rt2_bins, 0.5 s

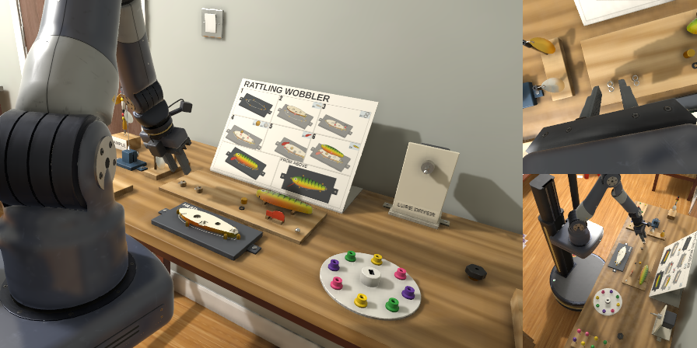R 448 239 66, 45 -1 -89, 15 -98 9, 34. Base. Camera -111 -426 421, 75 54 -38, 61 -79 9

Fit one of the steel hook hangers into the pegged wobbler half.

0 128 128 125 127 131 126 176 128 128 128
